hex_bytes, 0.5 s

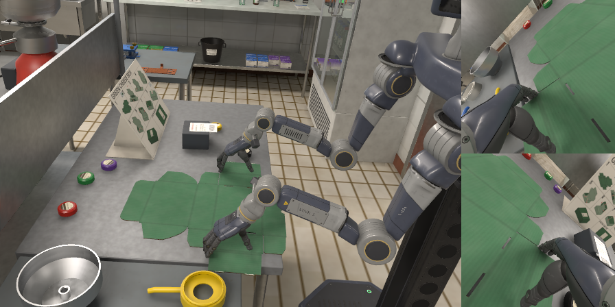R 69 819 1206, 13 99 3, -98 12 12, 96, tips 15 -12 123, 21 106 124, 4 107 125, -13 107 122, -28 104 102. L 44 819 801, 12 99 -4, 99 -12 -1, 96, tips 15 12 123, 21 -106 124, 4 -108 125, -13 -107 122, -28 -104 102. Base. Camera 840, 3 53 85, 100 -6 0

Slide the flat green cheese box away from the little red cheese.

9695728517DE7FC781000800800800800800800800800800800800800800800800654B128757F38047900008008008008008008007FC8147FB800800800800800800800800800
